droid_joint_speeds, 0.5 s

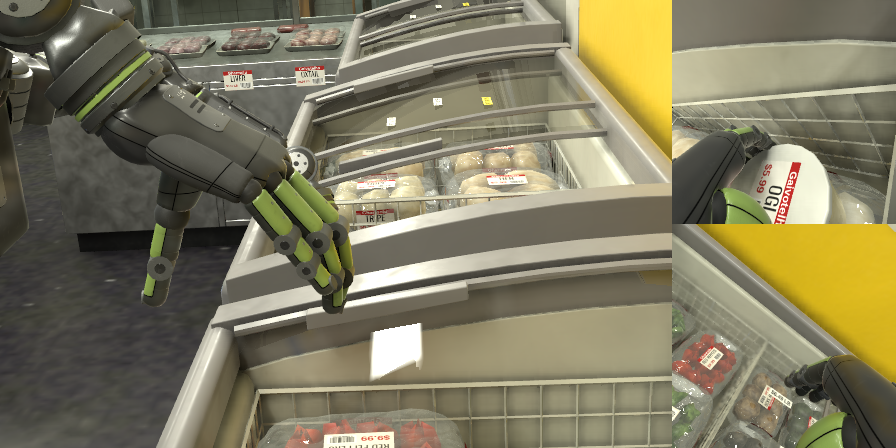R joints 94 74 -59 99 -99 90 -157, 471 -412 512, 0 0 -100, 100 0 0, 96, tips 15 -12 123, 21 106 124, 4 106 125, -13 107 122, -28 104 102. L joints 68 71 -98 87 126 -31 -56, 462 345 144, 0 -10 -99, -71 70 -7, 96, tips 16 -1 124, 21 -117 116, 4 -119 115, -13 -116 115, -28 -112 97. Torso joints 352. Camera 587 -985 758, -9 94 -34, 100 7 -7

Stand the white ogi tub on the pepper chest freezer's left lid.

[-0.02, 0.02, 0.00, 0.02, 0.00, -0.02, 0.01, 0.00, 0.000, 0.000, 0.000, 0.000, 0.000, 0.000, 0.000, 0.000, 0.000, 0.000, 0.000, 0.000, 0.000, 0.000, 0.000, 0.18, 0.09, -0.03, 0.14, -0.14, -0.09, 0.21, 0.10, 0.000, 0.000, 0.000, 0.000, 0.000, 0.000, 0.000, 0.000, 0.000, 0.000, 0.000, 0.000, 0.000, 0.000, 0.000, 0.007]
